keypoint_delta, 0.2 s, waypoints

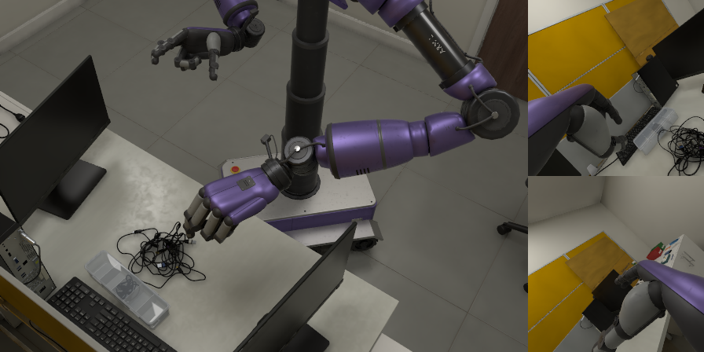R -240 1214 1449, -26 0 -96, -95 -17 26, 168, tips 26 -19 216, 41 182 219, 11 184 219, -17 71 115, -37 68 105. L -140 1258 818, -43 87 -25, 75 50 43, 17, tips 26 -51 217, 36 -112 220, 3 -76 130, -17 -70 116, -37 -68 105. Camera 2286, 1 78 63, 100 -2 0

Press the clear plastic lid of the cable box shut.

done
